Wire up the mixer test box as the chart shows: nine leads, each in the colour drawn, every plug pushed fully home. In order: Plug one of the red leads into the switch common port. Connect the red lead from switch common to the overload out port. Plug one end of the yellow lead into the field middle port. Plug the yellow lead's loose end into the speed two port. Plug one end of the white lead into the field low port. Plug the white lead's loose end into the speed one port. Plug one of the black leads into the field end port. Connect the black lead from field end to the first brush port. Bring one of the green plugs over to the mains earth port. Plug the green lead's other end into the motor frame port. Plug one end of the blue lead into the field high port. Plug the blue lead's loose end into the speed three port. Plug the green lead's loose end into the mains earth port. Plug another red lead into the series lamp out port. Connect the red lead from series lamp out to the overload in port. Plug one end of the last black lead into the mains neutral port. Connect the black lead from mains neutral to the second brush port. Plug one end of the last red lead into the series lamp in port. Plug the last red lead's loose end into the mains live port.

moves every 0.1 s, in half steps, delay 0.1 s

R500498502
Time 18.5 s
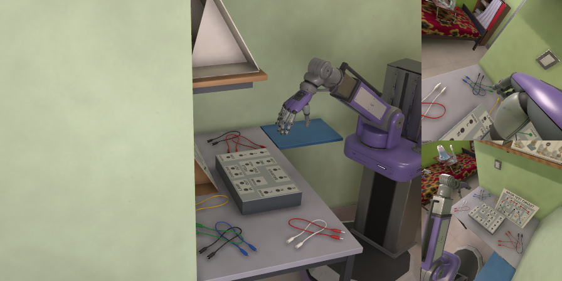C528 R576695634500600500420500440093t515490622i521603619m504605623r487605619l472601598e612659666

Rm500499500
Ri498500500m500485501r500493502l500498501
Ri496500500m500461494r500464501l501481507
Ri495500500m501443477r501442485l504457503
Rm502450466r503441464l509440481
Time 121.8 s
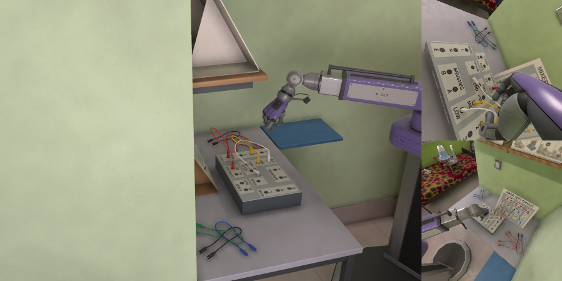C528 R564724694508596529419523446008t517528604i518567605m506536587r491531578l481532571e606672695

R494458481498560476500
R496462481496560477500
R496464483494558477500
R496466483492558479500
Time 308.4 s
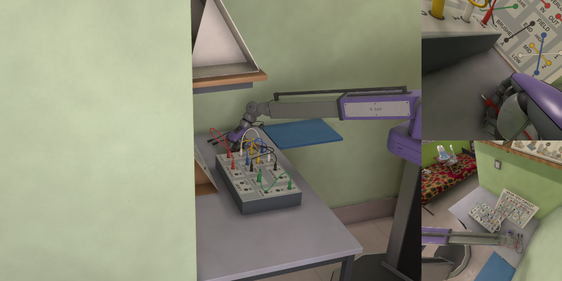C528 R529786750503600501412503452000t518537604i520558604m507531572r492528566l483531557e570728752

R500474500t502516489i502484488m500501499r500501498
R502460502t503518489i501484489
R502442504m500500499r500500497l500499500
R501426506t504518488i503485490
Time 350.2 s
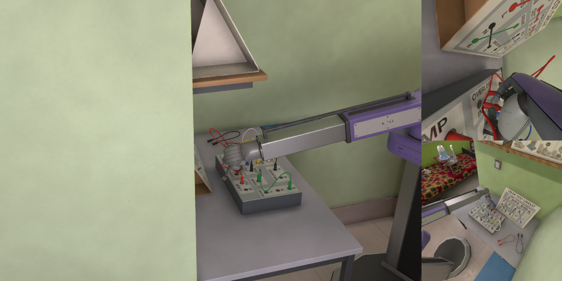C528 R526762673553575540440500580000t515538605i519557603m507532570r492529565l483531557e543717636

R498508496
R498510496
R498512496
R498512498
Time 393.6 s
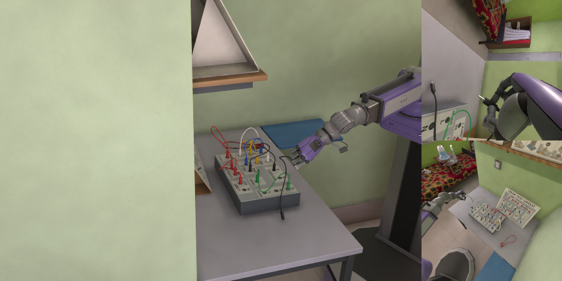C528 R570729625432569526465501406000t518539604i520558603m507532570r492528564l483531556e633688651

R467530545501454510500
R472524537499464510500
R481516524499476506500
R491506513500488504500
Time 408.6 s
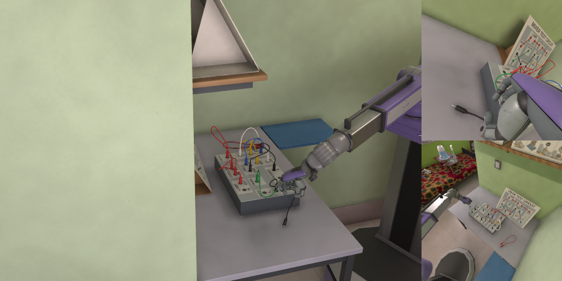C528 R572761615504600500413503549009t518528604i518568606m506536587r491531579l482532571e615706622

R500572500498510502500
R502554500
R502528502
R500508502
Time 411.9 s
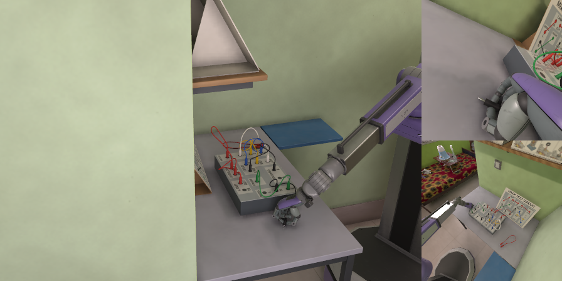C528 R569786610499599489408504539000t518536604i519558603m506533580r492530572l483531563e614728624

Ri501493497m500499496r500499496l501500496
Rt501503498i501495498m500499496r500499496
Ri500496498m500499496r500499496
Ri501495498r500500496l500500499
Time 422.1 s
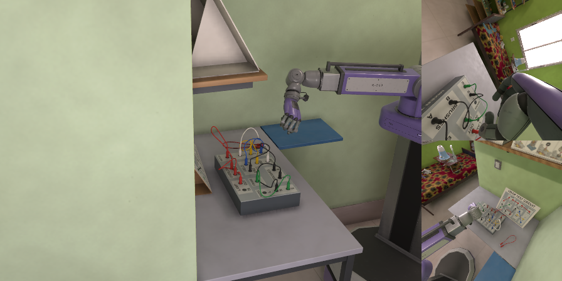C528 R571714681457589487529500404009t517528604i518568605m506536587r491531578l482532570e607672711

R471452605503498492500
R470470611503498494500
R469484615502498496500
R467492619502496496500
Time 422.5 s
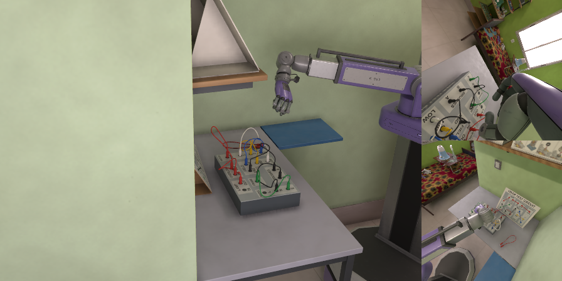C528 R566709701461591488530500405009t517528604i518568605m506536587r491531578l482532570e598665729

R467498619502496496500
R467504619502496496500
R469510617504496496500
R469516615504496496500
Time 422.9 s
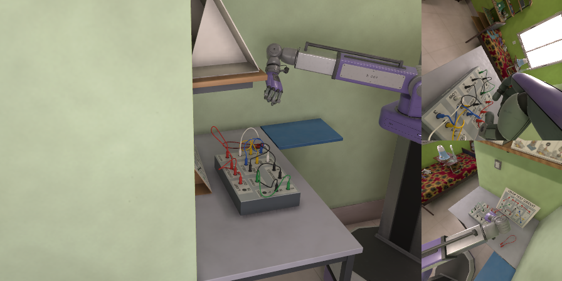C528 R559709725464592488533501406009t517528604i518568605m506536587r491531578l482532570e589664750

R468528611505494494500
R468540609505494494500
R471556599507492493500
R474572590509492489500
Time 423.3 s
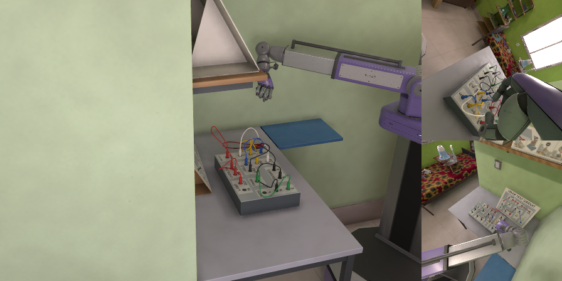C528 R552719750469595489538502408009t517528604i518568605m506536587r491531578l482532570e578670768

R478588570510492485500
R482602550510492481500
R489612527513494477500
R495616508515496475500
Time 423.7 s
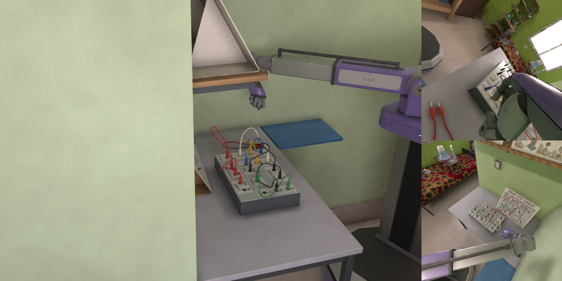C528 R549741759484599495543503410009t517528604i518568605m506536587r491531578l482532570e567686776

R498618496515498477500
R499614492512498479500
R501606494508498485500
R500596496505498490500
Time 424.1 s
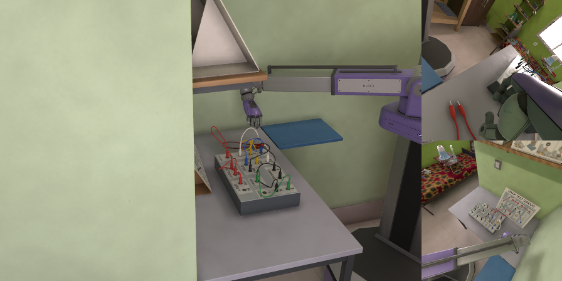C528 R550762759497600502545503411009t517528604i518568605m506536587r491531578l482532570e559707772

R502576498
R502558498
R502530498
R500508498
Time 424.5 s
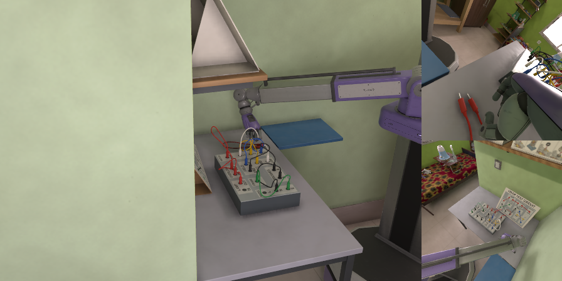C528 R550775758498600503545503411009t517528604i518568605m506536587r491531578l482532570e558718772

hold
R502498500
R502498500
hold
hold
R502498498
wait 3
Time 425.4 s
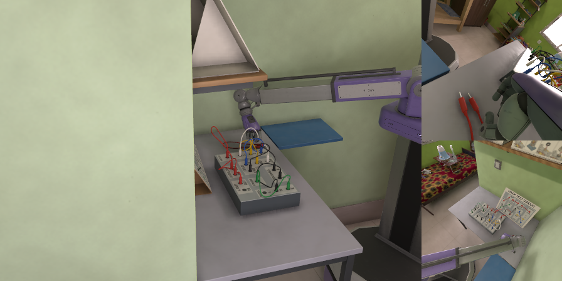C528 R550775758498600503545503411009t517528604i518568605m506536587r491531578l482532570e558718772

R508508501502500496500t500501500i500499500
R516522504505498492500t501504499i501496499m500499498r500500498l501500499
R521534506505496490500t500501500i500499500m499500500r500500499l500500501
R523536507505496490500m500500501r500501500
R517536506503496492500r500500501
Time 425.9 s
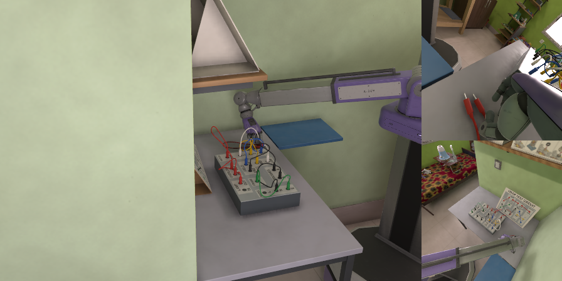C528 R554781760504600506547503412007t517529604i518566605m506536586r491531578l482532570e558724771

R510532503502498496500
R504526500
R502514498r500500499
hold
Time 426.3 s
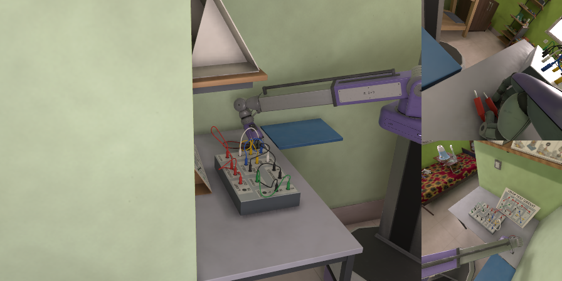C528 R555786760506600507548503412007t517529604i518566604m506536587r491531579l481532571e558729771

R500506500
Rt500503500i500498501
Rt500505500i500496500
hold
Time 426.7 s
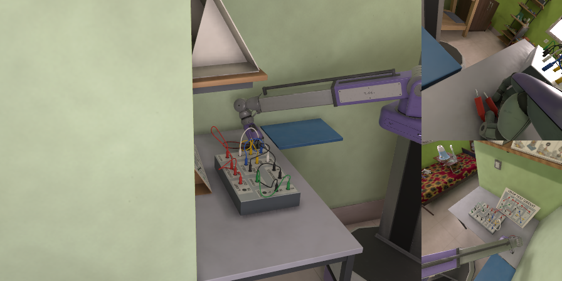C528 R555786760506600507548504412004t517531604i518564604m506536587r491532578l481532571e558729771

Ri500496500
Ri500497500
Rt500503500i500496500
Rt501500500i500500501
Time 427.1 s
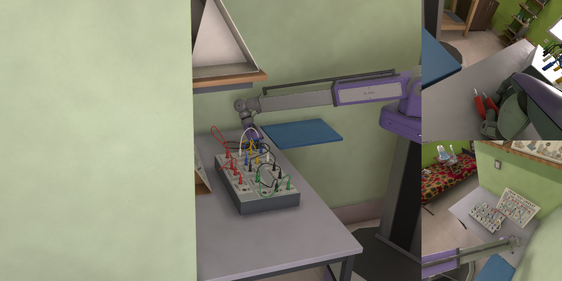C528 R555786760506600507548504412000t517533604i519559603m506536587r491532578l481532571e558729771

Rt501503499i501497499m500500498r500499498l501500499
Rt501506498i501495498m500498496r500499496l502499496
Rt501507498i501494498m500498496
Ri501494498m500498496r500499496l502499496
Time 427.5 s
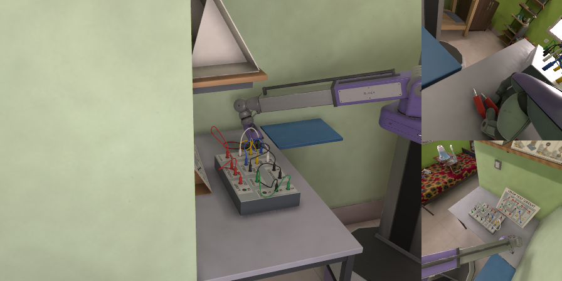C528 R555786760506600507548504412000t518535603i519558603m506535584r492531575l483531567e558729771

Rt501506498m500498496r500499496l502500496
Ri501494497m500498496r500499496l501499496
Rt500506497m500499496r500499496l501499496
Rt500506497m500499496r500499496l501499496
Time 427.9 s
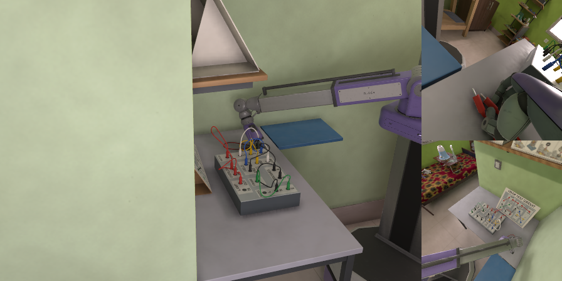C528 R555786760506600507548504412000t518536604i520558603m506532579r492529571l484530562e558729771

Rm500499496r500499496
Ri501493497m501499496r500499496l500501498
Rm500500496r500499496
hold
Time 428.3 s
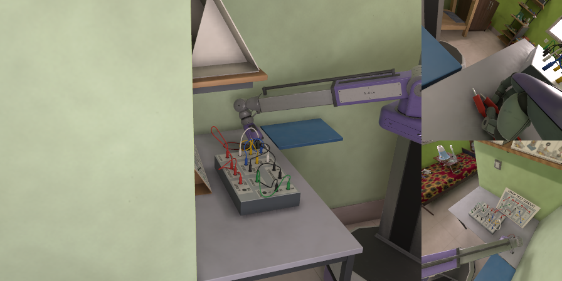C528 R555786760506600507548504412000t518536604i520558603m507531574r492528568l484530558e558729771

R502502498t501508496i501491495m500501498r500500497l500501500
R502494498t501514492i502486491r500501498
R502484498t502518489i503483488
R502466500500502500500t502516490i503485490m500500499r500501498l501500500
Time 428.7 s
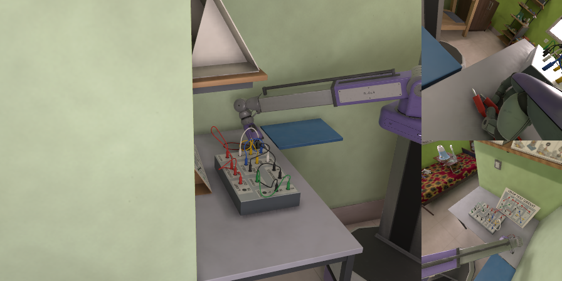C528 R555785760506600507548504412000t516537604i520557603m507532572r492529566l483531558e558728771

R502448500500508502500t503512493i502489493m500500498r500500497l501500499
R502432500498520504500t503508496i501493496
R502422500497530506500
R502420500497544510500
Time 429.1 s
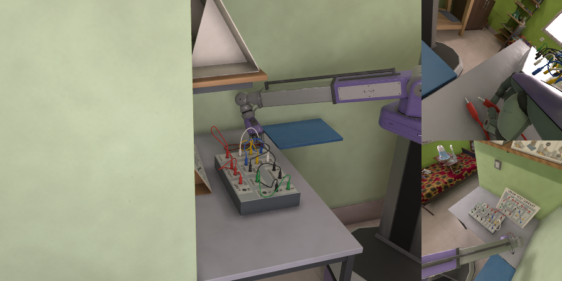C528 R555772760504600506536504407000t516537604i520557604m507532570r492529564l483531556e562716773

R504426500497556514500t502510494i501490494l500500501
R506434503496562516500t503512492i502488492
R504440500498562516500t503514491i503487491
R504448500500562514500t503516490i503485490
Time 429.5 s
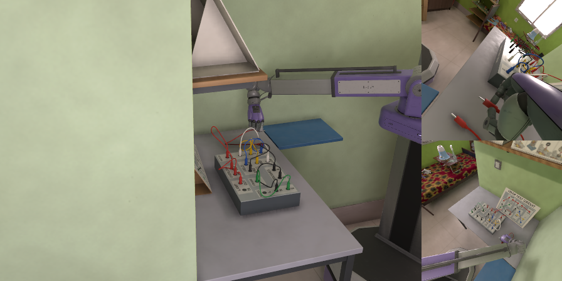C528 R555759760496600504496504400000t516537604i519557603m507532570r492529564l483531556e577704776

R504450498500562514500t503517488i503484488
R504452498502560516500t504518488i504484488
R504456500506560515500
R504456498506562515500
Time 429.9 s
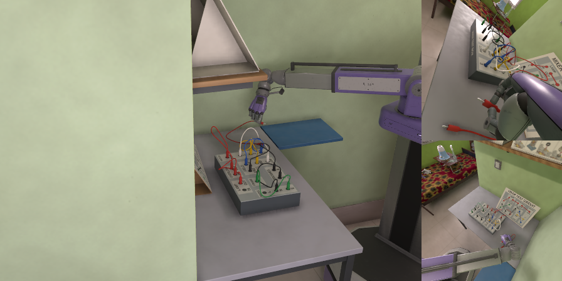C528 R555750761490599508459503409000t515537604i520556603m507532570r492529564l483531556e593695772

R504456498508562515500
R502456498511564513500
R500456496513562511500
R500458496513562509500
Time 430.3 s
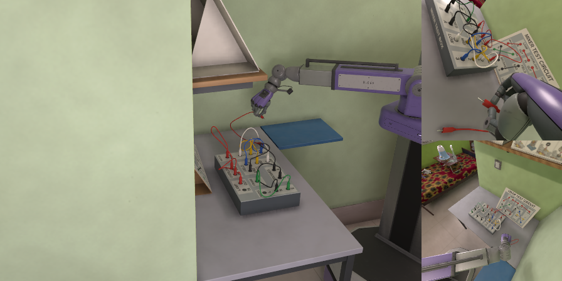C528 R555741761487597519423502436000t516537604i519556603m507532570r492529564l483531556e605688761

R502458496513562509500
R500454498515562508500
R498454498516560504500
R496452498518562504500
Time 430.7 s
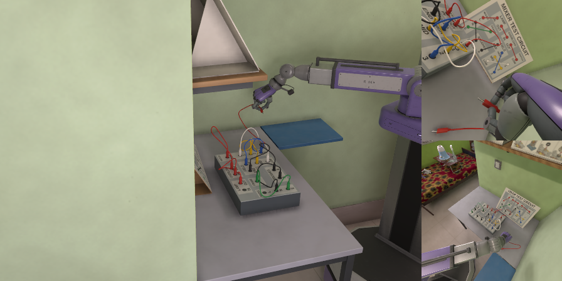C528 R556731761495594533402502480000t516537604i519556603m507532570r492529564l483531556e609682746

R498452498518562502500
R498446498518562500500
R496436500516562498500
R496422500516562498500
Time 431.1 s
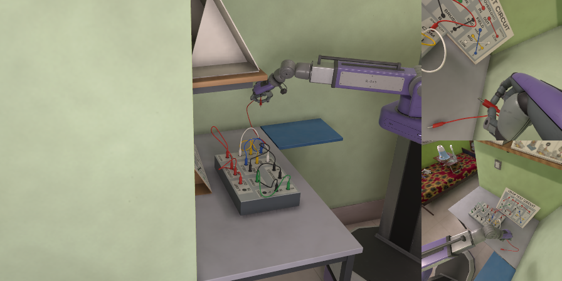C528 R556722761509591541402501519000t516537604i519556603m507532570r492529564l483531556e603674733

R498408502517556496500
R500390498513540495500
R503382490509524495500
R517396458
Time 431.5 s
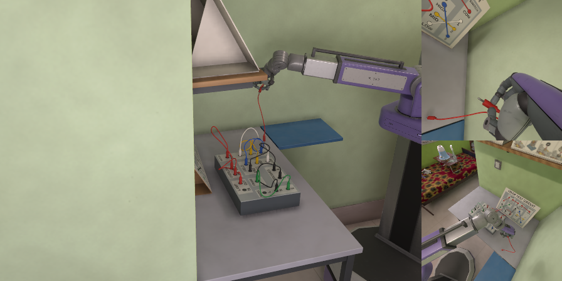C528 R556702761524587542413500550000t516537604i519556603m507532570r492529564l483531556e594658726

R530424423502500498500
R541456398502494498500
R544482386502492498500
R545496378500490498500
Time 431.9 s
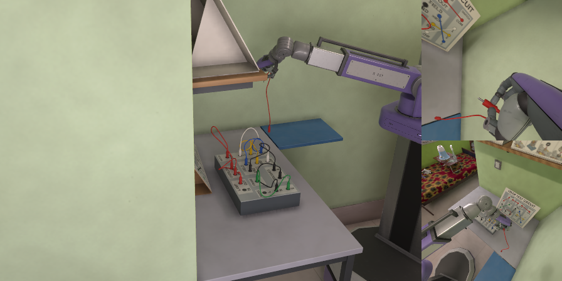C528 R562689745524587544413499550000t516537604i519556603m507532570r492529564l483531556e601650710

R545500378500488498500
R545500380500486498500
R545498378500484498500
R545498380498482498500
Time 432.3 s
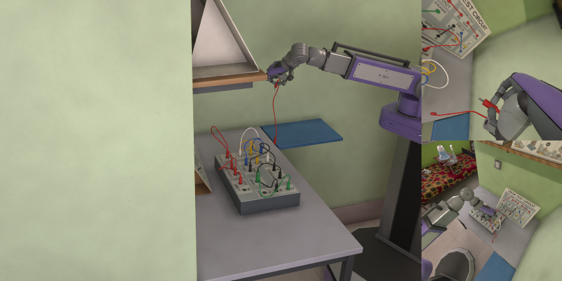C528 R571689721520586546409499542000t516537604i519556603m507532570r492529564l483531556e613651691

R545500380498480498500
R545500380498480498500
R545500378500478498500
R545500378500476498500
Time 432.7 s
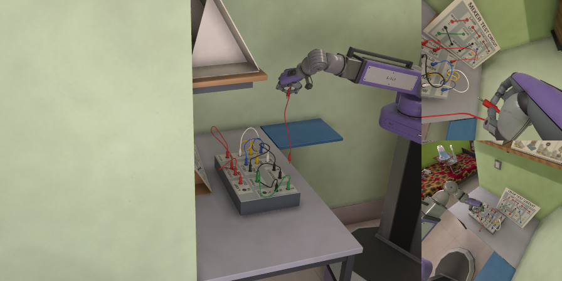C528 R580689696514587548404499529000t516537604i519556603m507532570r492529564l483531556e624651674

R547500380498476498500t504518486i503485489
R547498380498474498500
R545498380500474498500
R545500382500474498500
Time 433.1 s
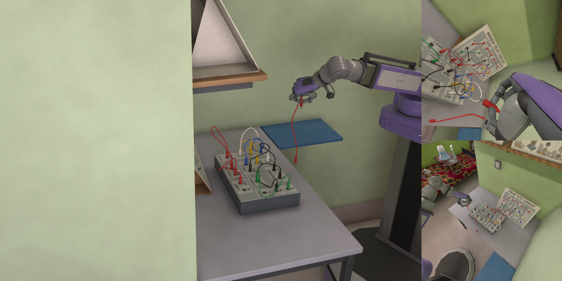C528 R590689668504586550400499510000t516537604i520556603m507532570r492529564l483531556e636651658

R545500382498476498500
R545500380498476498500
R545500380498476500500
R543500380500476500500
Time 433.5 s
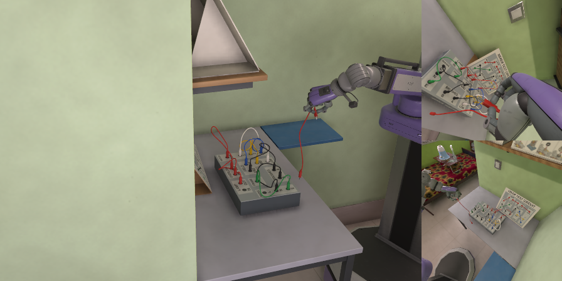C528 R598689647497586550400500495000t516538604i520556603m507532570r492529564l483531556e645651642

R537498379500476498500
R513498383500476498500
R484500388498478498500
R444500401498480500500
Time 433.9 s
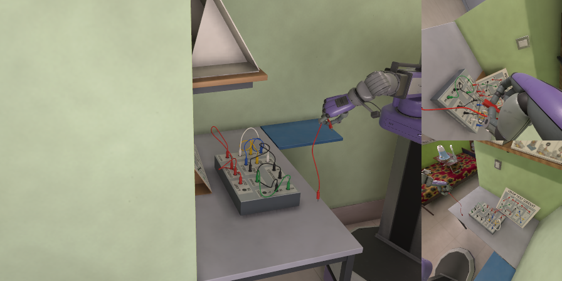C528 R602689623489586550402500479000t516538604i520556603m507532570r492529564l483531556e648650624

R416500417498482500500
R399500427498482500500
R395500430500484500500
R393500432500488500500
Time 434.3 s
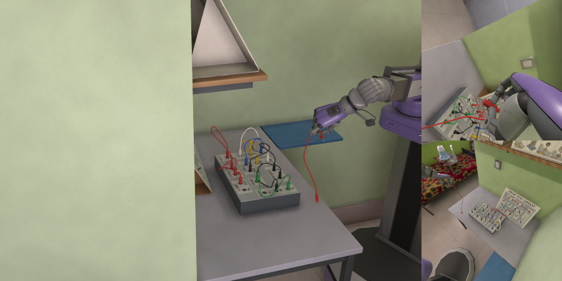C528 R583689603483586548406501466000t516538604i520556603m507532570r492529564l483531556e632649611

R396504435500490502500
R406530444498492502500
R420562461500494502500
R441592492502496502500
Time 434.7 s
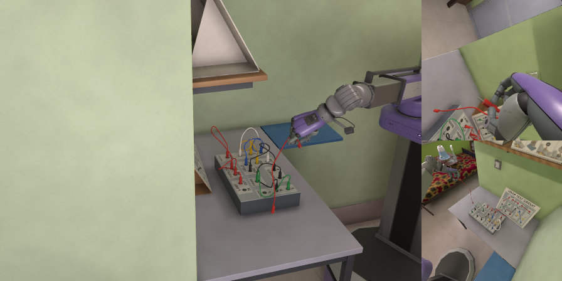C528 R564695592481586547408501462000t516538604i520556603m507532570r492529564l483531556e614654601

R462606520506496505500
R466602553510496505500
R460584576513496507500
R450568591517496508500
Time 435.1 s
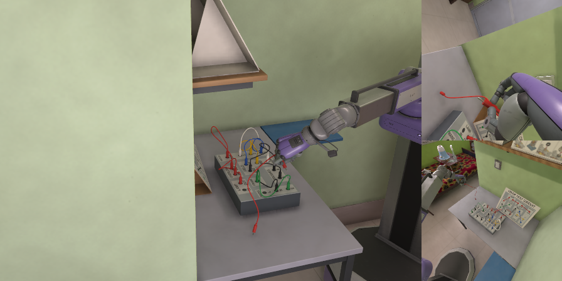C528 R555715600477582552408500460000t516538604i520556603m507532570r492529564l483531556e608673606

R445552599519496510500
R445546603521496510500
R447544601521496510500
R450546593521496510500
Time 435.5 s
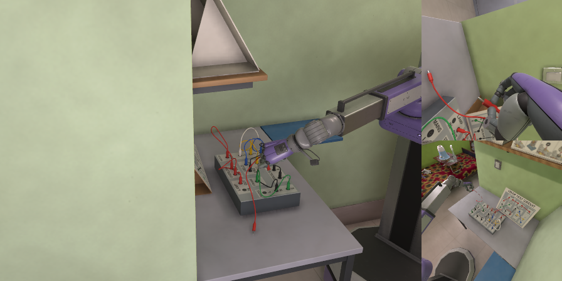C528 R545724618472574561409500458000t516538604i520556603m507532570r492529564l483531556e601686620

R457542578517498510500
R475526550510498505500
hold
R502498504t504516488i502487491
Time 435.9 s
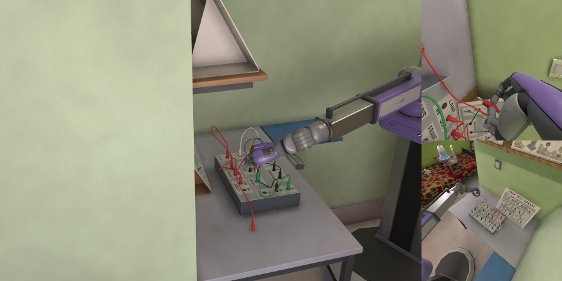C528 R537731631467566567410500456000t516538604i520556603m507532570r492529564l483531556e598693627

Rt503512491i501491494l501500500
Rt503508494i501494497
hold
Ri499493496
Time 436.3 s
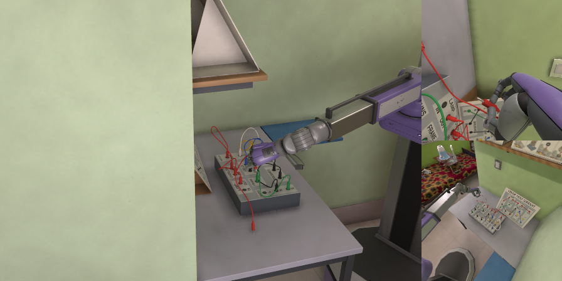C528 R537731631467566567410500456000t517538604i521557604m507532570r492529564l483531556e598693627

R500498504
hold
hold
hold
